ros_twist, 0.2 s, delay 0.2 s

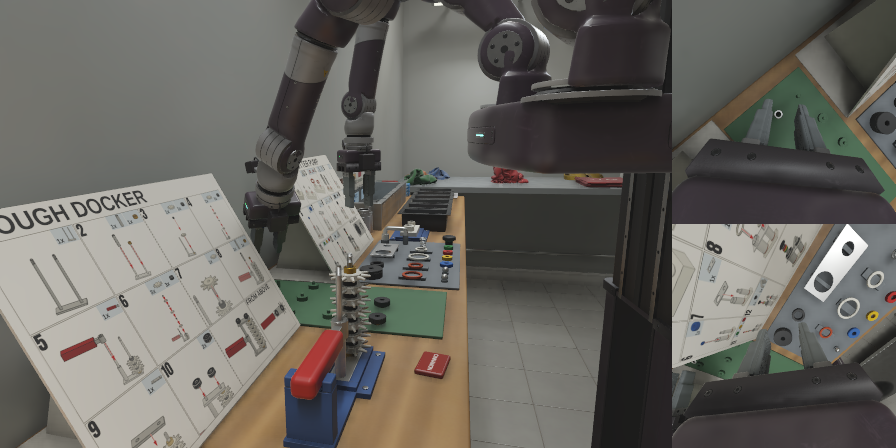R 366 -351 167, 1 -1 -100, -80 -60 0, 41. L 525 -119 113, 29 -44 -85, -83 -56 1, 33. Base. Camera 246 719 326, 16 -97 -19, -99 -16 -2

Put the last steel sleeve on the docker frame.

right_twist: {linear: {x: 0.000, y: 0.000, z: 0.000}, angular: {x: 0.00, y: 0.00, z: 0.00}}
right_gripper: {position: 0.041}
left_twist: {linear: {x: -0.001, y: 0.000, z: -0.003}, angular: {x: 0.00, y: 0.00, z: 0.00}}
left_gripper: {position: 0.033}
cmd_vel: {linear: {x: 0.000, y: 0.000}, angular: {z: 0.00}}
